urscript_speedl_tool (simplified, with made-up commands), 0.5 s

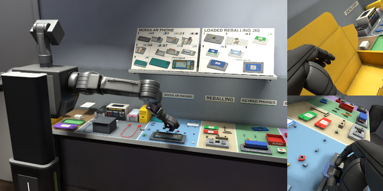R 174 617 1477, 12 93 35, 96 -2 -28, 14, tips 14 21 91, 15 57 92, 5 37 57, -8 35 50, -18 34 45. L -786 496 1725, 33 94 5, -72 29 -63, 81, tips 13 10 103, 18 -89 104, 3 -89 105, -11 -90 102, -24 -88 86. Base. Camera 667, 0 26 96, 100 0 0

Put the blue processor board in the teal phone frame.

right: speedl(in_tool([-0.037, 0.030, 0.007, 0.03, 0.00, 0.01]), a=5)
right: rq_move(223)
right: set_thumb([0.000, 0.000, 0.000])
right: set_index([0.000, 0.000, 0.000])
right: set_middle([0.000, 0.000, 0.000])
right: set_ring([0.000, 0.000, 0.000])
right: set_little([0.000, 0.000, 0.000])
left: speedl(in_tool([0.000, 0.000, 0.000, 0.00, 0.00, 0.00]), a=5)
left: rq_move(0)
left: set_thumb([0.000, 0.000, 0.000])
left: set_index([0.000, 0.000, 0.000])
left: set_middle([0.000, 0.000, 0.000])
left: set_ring([0.000, 0.000, 0.000])
left: set_little([0.000, 0.000, 0.000])
set_base([0.000, 0.000, 0.000])
